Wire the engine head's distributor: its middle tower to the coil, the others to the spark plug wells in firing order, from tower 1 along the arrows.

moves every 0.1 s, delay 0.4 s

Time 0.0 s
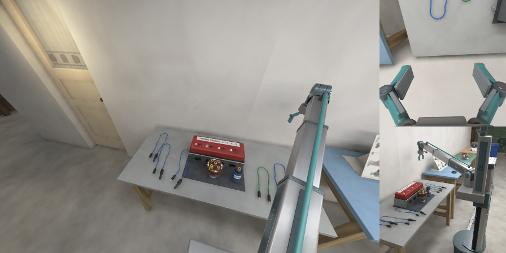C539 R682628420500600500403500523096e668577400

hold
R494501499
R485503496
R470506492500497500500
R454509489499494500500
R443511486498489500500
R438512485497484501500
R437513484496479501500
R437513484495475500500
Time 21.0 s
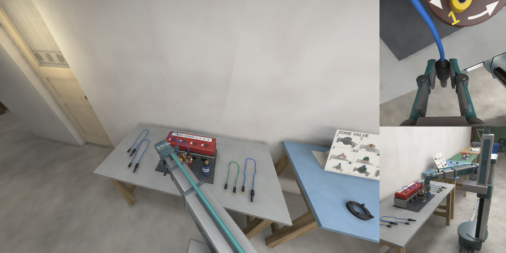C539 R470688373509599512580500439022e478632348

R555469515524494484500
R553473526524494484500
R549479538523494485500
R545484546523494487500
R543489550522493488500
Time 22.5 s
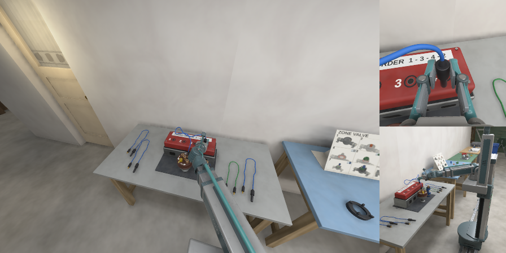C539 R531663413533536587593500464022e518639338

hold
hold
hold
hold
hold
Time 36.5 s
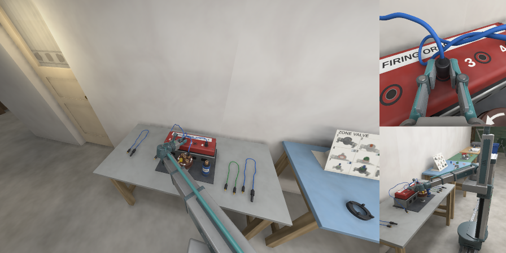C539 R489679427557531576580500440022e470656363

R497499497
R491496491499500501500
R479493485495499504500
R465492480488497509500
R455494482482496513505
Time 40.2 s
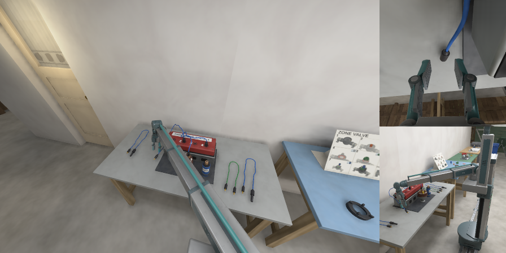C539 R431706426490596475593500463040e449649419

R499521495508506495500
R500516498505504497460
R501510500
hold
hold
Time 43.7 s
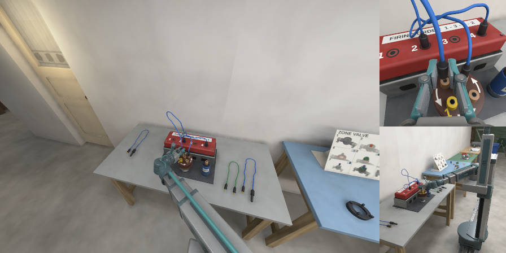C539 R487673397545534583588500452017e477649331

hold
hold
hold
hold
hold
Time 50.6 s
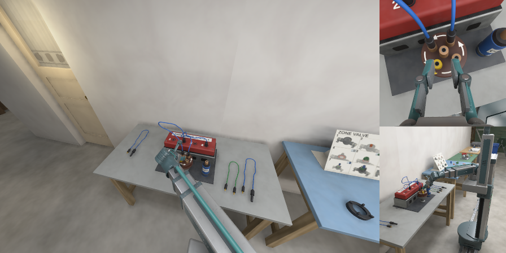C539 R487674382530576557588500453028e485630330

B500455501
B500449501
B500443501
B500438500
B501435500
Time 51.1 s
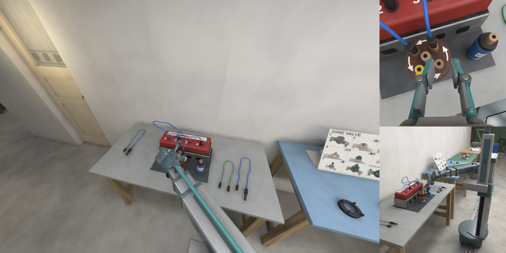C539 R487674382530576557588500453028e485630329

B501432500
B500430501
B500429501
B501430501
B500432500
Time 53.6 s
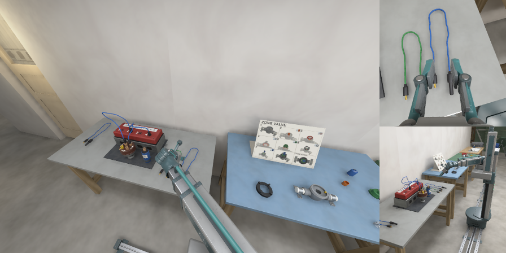C539 R487674382530576557588500453028e485630330

R515533507477499513500
R512524506474499514500
R507514503474499514500
R504507502474499514500
R503504501474499514500
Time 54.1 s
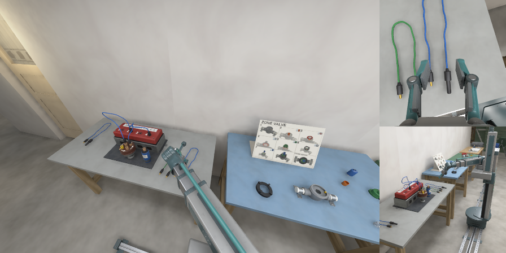C539 R491684384524586545588500453044e490633336

R502504500474499514500
R502510499473500514500
R502518498474500514500
R502528498477500512500
R501534497482499509500
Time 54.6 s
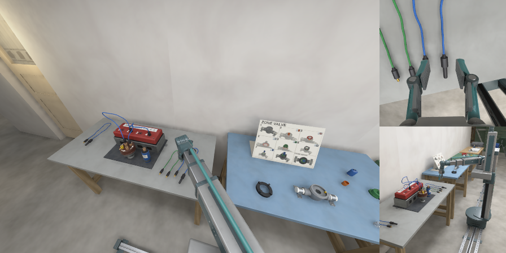C539 R494689386504600508589500455044e501632356

R500531497488499506500
R499523497
R500512498
hold
hold
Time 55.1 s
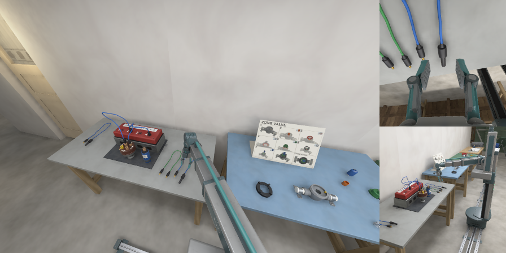C539 R495700385487595473589500455044e509641375

hold
R495510494
R491521487500499500500
R488534482500498500500
R489539483500498500500
R492535488
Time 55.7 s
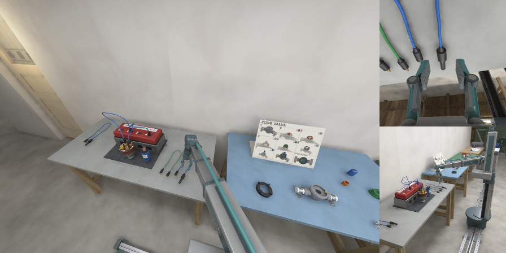C539 R495704384485594470590500456044e511647377

R496525493500499500460
R498513497500499500460
R499506499500500500460
R500501500500500500461
hold
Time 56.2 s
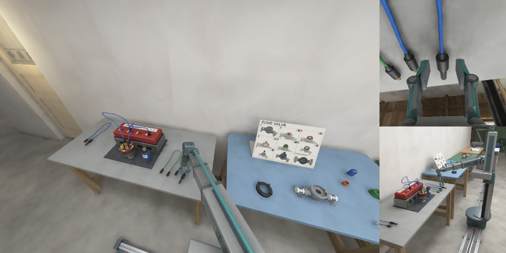C539 R491717378486594470590500457044e507658372

hold
hold
hold
R499499500
R496492503502499499500
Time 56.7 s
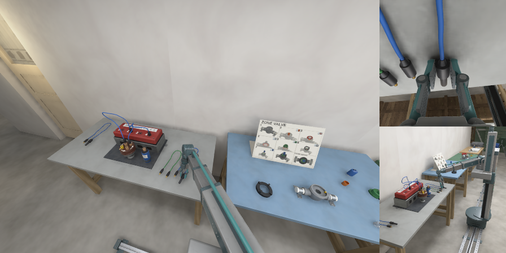C539 R490720377486594470591500458023e506661372

R490482506505498498500
R478470514510496495500
R466464521515495493500
R457461528519493492500
R453462530522492492500
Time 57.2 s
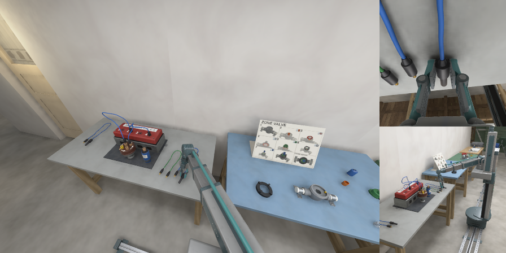C539 R490719378487595471591500458022e506660371

R451464531523491492500
R450466532524491492500
R449467533524492493500
R449467533525491494500
R448467533525491494500
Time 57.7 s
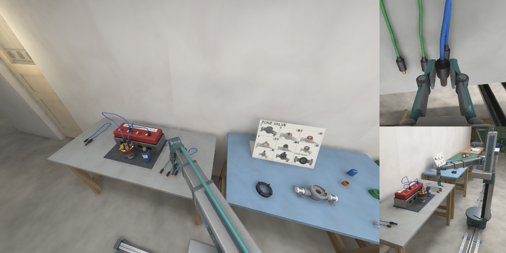C539 R474703388498600495594500467022e488645369

R448468532525491494500
R448468533525491495500
R448468534525491496500
R449468535526491497500
R449468535526491498500
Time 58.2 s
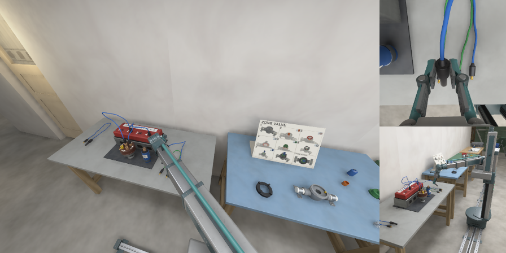C539 R451689402507595532598500480022e464634364

R449468535526491498500
R449469537526491499500
R448472538525491499500
R449477541524491500500
R449482543522491501500
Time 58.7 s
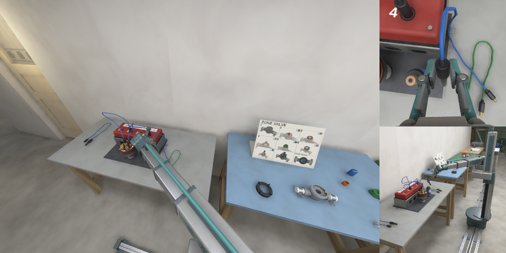C539 R428674417505575566600500493022e444631361

R451488545521492501500
R458494546517494501500
R466499544513495501500
R478502536
R488503526
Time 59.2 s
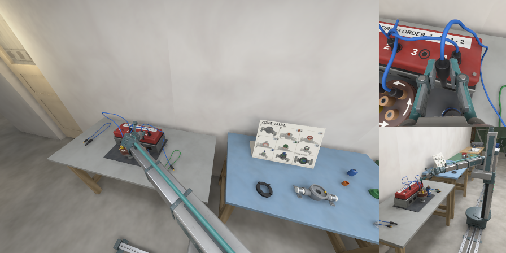C539 R405664434495547588600500506022e427635365

R496502514502499500500
R499501506
hold
R499500501500500500500
hold
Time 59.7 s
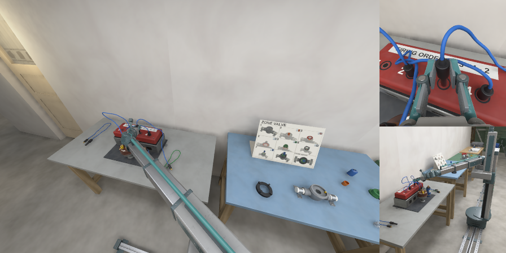C539 R393663450489534593599500511022e417642378

hold
R500501500
R500505500
R500509501
R500511501501500500500
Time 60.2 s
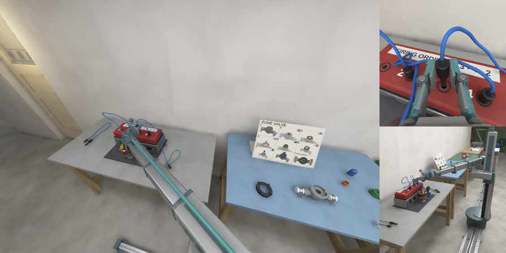C539 R393664451489533594599500512022e416643380

R500511501
R500513500
R500516500
R500520501
R500521501
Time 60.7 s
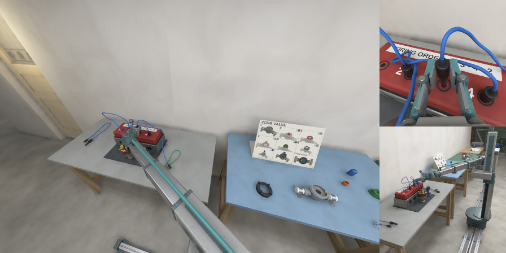C539 R393666451489533594599499512022e416645380

R500523501
R500529501
R500529501
R500533501
R500528501
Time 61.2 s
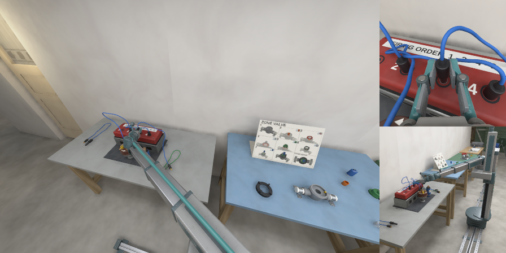C539 R393672451489531594599500512022e416651380

hold
R500511501
R500506501
R500502501
R500500501
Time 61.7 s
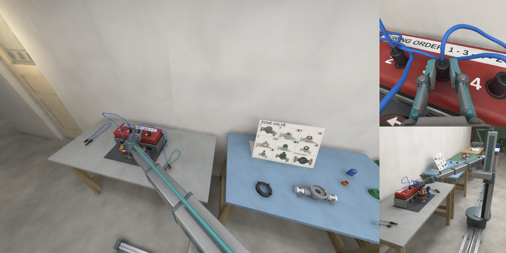C539 R392678452489530595599500512022e416658380

R500499500
hold
hold
hold
R500499500499500500513
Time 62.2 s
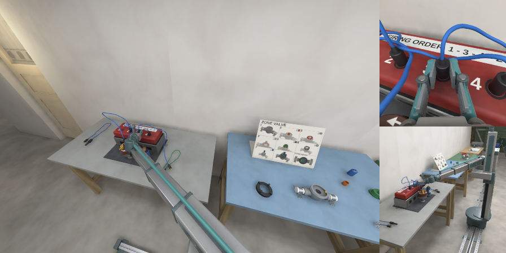C539 R393678451489532594599499512022e416656380

hold
hold
hold
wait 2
R501500498
R502497491499500500500
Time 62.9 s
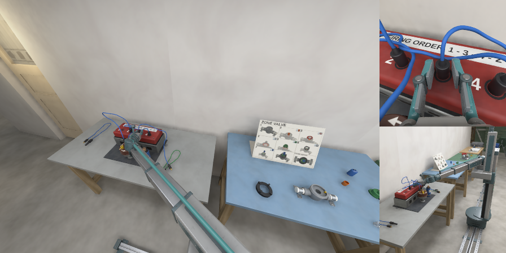C539 R393678451489532594599499512035e416656380

R506495481496501500500
R516493466490504499500
R527495456483507499505
R535499453477509499500
R539504455473510500500
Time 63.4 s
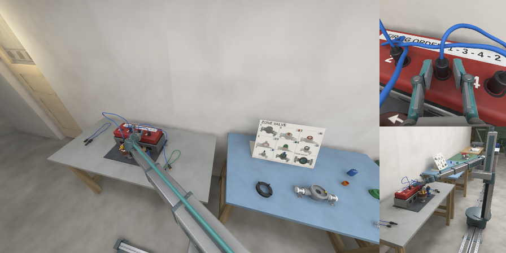C539 R394678449489533594599500512035e417655379

R540507460471510500500
R541509464470511501500
R541509467470511502500
R540510468470511503500
R539510469470511504500
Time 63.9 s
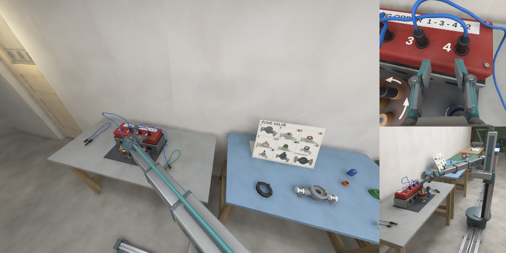C539 R407677431500559581600500500040e423643368

R538511471470511505500
R537513472470511506500
R536516474471511507500
R535521474471510508500
R534524473471510509500
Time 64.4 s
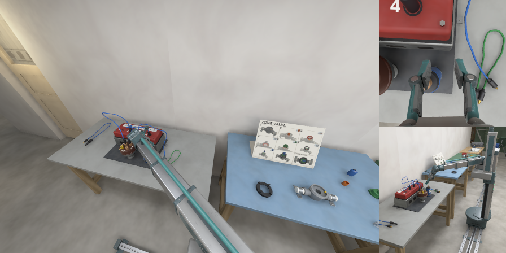C539 R424681417507588547599500484040e435631371

R534527472471510510500
R534529473472510510500
R531532474475509510500
R527532477478508509500
R518528482484506507500
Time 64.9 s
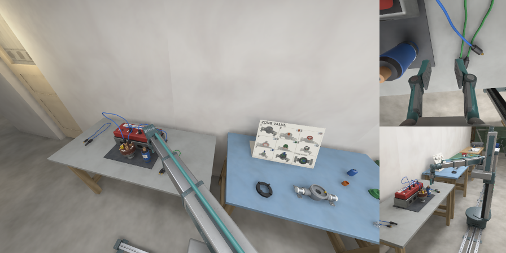C539 R440689405501600504595501469040e452631381

R510521489491504504500
R504512495
hold
R501501500499500500500
hold
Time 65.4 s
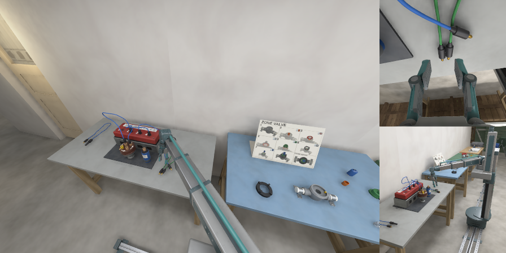C539 R452702395486595472590500457040e471644389

hold
R499504501503500499473
R498509502506499497500
R496519504510499495500
R495527506514498493500
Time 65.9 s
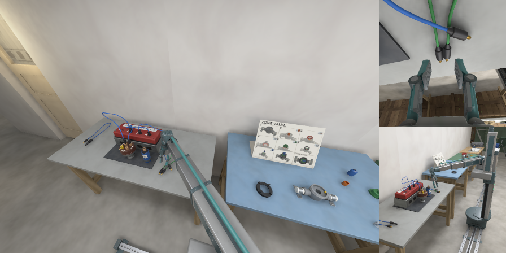C539 R453704394485594470590500456040e473648389

R496532506514498493500
R496532505513498494500
R498527504508499496500
R498520503
R494510504
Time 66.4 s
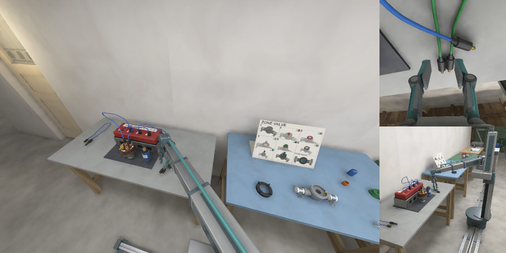C539 R451711396492598482591500458040e469651386

R488504505501500500500
R482501508
R480500509
R482500509
R486499507500500500527
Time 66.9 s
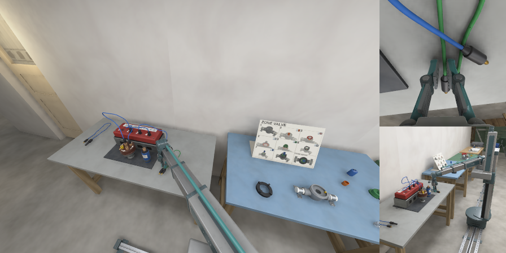C539 R449720397496599491591500459013e465659382

R491493503499500501500
R495486499497500502500
R498479493492500504500
R499476489488500506500
R499479488486500506500
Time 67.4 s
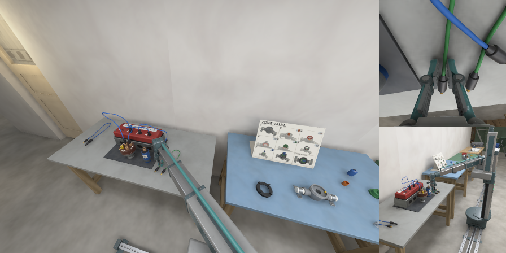C539 R442720401496600491591500459016e458659385

R499485489487500506500
R499490492490500505500
R499494494493500503500
hold
hold
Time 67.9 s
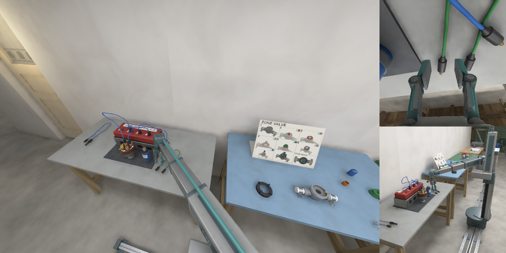C539 R441712397490597477591500459040e459653389

hold
R498505498500503500500
R496510495500507501500
R494519493500510501500
R494525492500511500500
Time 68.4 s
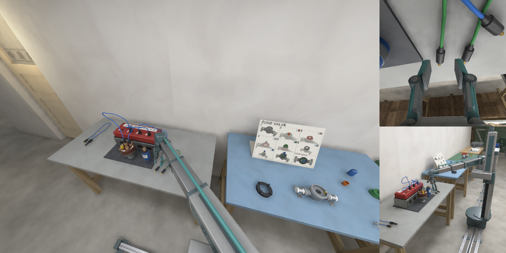C539 R441710395487594470591500459040e461653391

R495525494500508500500
R497520497500504500460
hold
R500505500
hold
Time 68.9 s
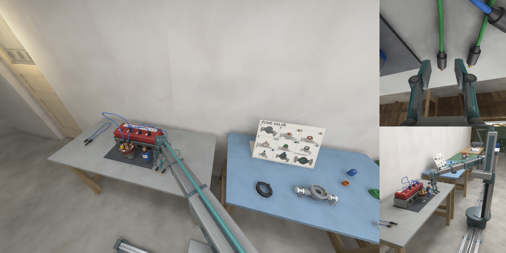C539 R439717393483594471586500449040e462657389

hold
hold
R499499500
R498490501502500499500
R496478501505499497500
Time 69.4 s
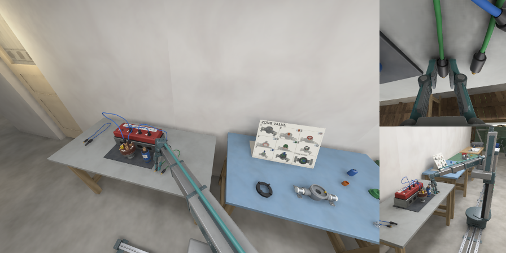C539 R438720392482594472585500447018e461662388

R490462502512498492500
R484450503519496488500
R479446505525496485500
R477447505527495484500
R477450506528495484500
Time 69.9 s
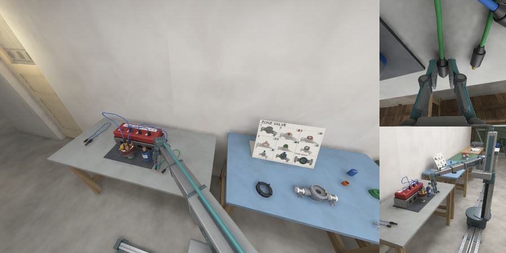C539 R438716393484595475585500448017e460659387

R477452506529495484500
R477454506529495485500
R477455505529495485500
R478457506529495486500
R479458506530495486500
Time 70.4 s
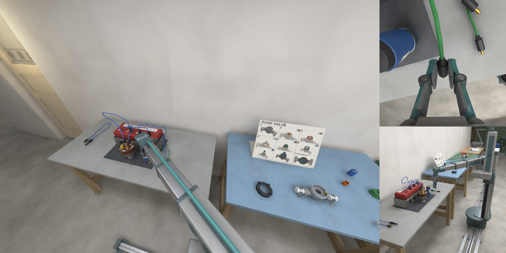C539 R429693395506599512589500454017e443637371

R480462507530494487500
R482467508530494487500
R484477512531494488500
R487488517530495488500
R490503523528495489500
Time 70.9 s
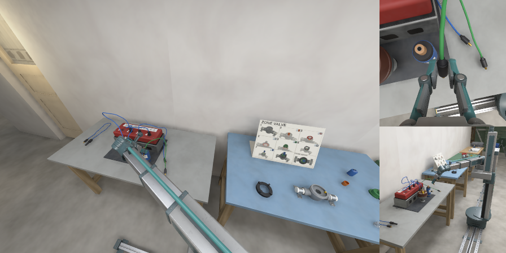C539 R419674397523581554592500461017e426628352

R493515526524496491500
R497520523517497494500
R500518516509498497500
R501511508
hold
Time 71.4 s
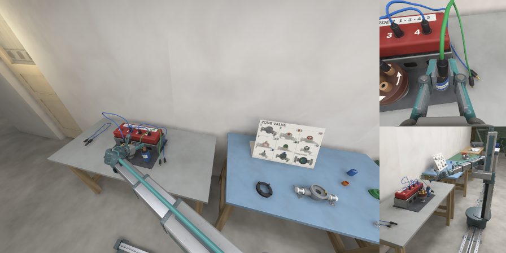C539 R413668404529545585595500468017e417638341

hold
R500500500500500500500
hold
hold
hold
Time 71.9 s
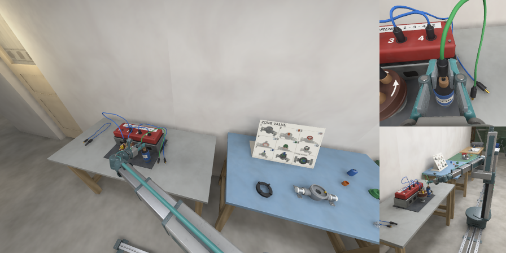C539 R412673409528534590595500470017e416651343

hold
R500504500501500500500
R500508501502500499500
R500511501
R500511501
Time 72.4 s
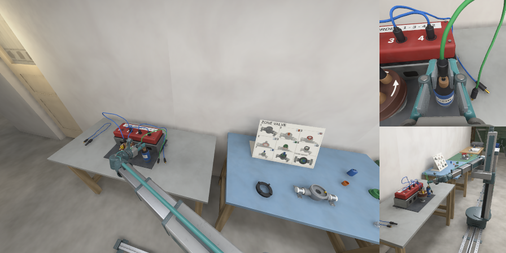C539 R412673409528534590595500470017e416651343

R500512500
R500514500
R500516500
R500517500
R500516500
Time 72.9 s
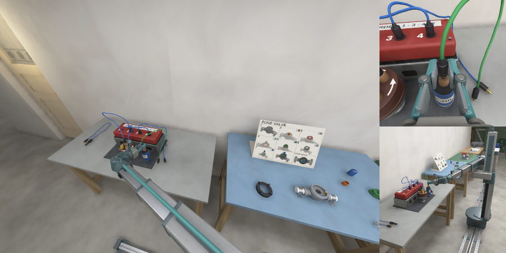C539 R412677410528532591595500470017e416654343

R500515501
R500514500
R500513501
R500509500
R500504500
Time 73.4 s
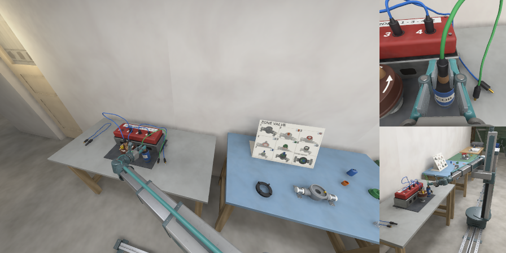C539 R412681410528530591596500471017e415659344

R500501500
R500499500
R500498500
hold
hold
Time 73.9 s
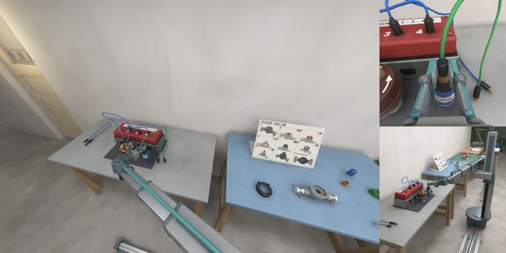C539 R412681410528530591596500471017e415659343

R500499500500500500511
hold
hold
R500500499
R499498495
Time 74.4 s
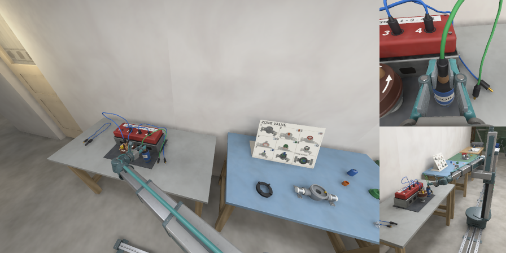C539 R412680410528532590595500470017e416658343

R497495486499500501500
R499492471496501502500
R505492455490503504500
R517497451483505506512
R529508457477507509500
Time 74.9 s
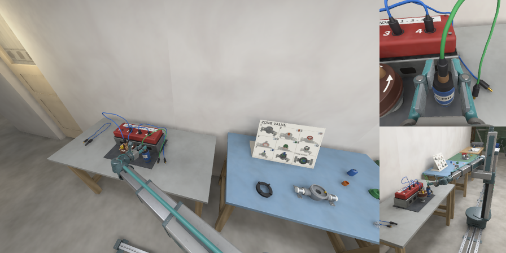C539 R412680409528532591596500470029e416658343

R537523475475507510500
R540539494476506510500
R536548508480504508500
R529550515485503506500
R521543515491502504500
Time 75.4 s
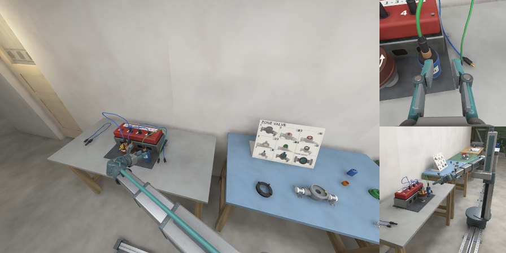C539 R418679392530552580593501464037e420648332

R514531513495501502500
R508518509
hold
hold
hold
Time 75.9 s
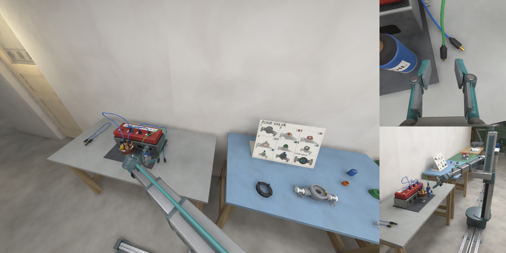C539 R432699395528573563591500459041e434652342

R502510507499499501500
R505521514498499501500
R509532522497498502500
R510535525496498501500
R509530521
R506521515498499501460
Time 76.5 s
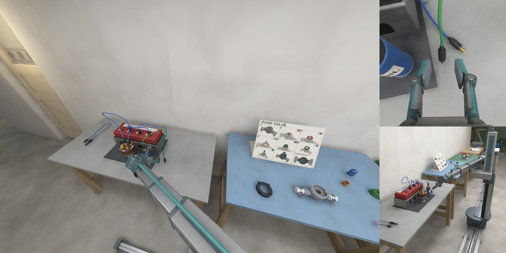C539 R433702397527574562591500460041e436656346

R504511507
hold
hold
R500500500
hold
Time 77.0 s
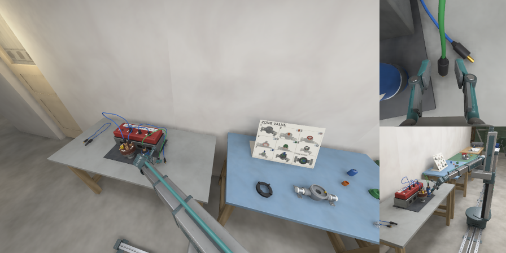C539 R437715406525577559592500462041e440666356

hold
hold
R500498500
R499490499501500500500
R496480498501500499500
